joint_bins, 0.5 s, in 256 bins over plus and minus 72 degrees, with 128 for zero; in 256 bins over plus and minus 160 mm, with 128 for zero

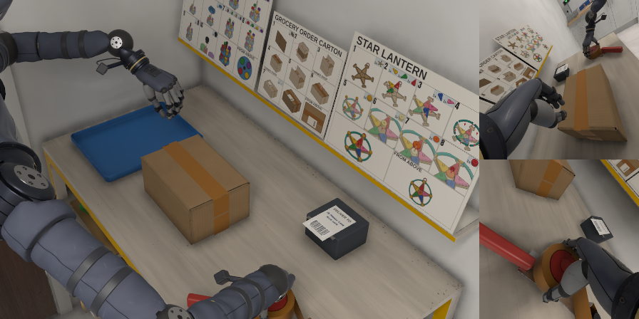R joints 48 59 -76 84 96 -33 -41, 523 -299 857, 0 -1 -100, 64 77 0, 96, tips 15 -11 123, 22 113 121, 5 107 125, -13 104 121, -28 100 105. L joints 43 65 -47 103 104 -50 -41, 521 239 1059, 13 -23 -96, -47 84 -26, 10, tips 15 -34 124, 21 -59 126, 4 -60 125, -12 -60 122, -27 -62 109. Torso joints 810. Base. Camera 29 -1054 1993, 38 68 -62, 88 -48 0

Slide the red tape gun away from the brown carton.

136 106 139 80 152 70 41 241 128 128 128 128 128 128 128 128 128 128 128 128 128 128 128 128 128 128 128 128 128 128 28 128 128 128 128 128 128 128 128 128 128 128 128 128 128 128 128 128 128 128
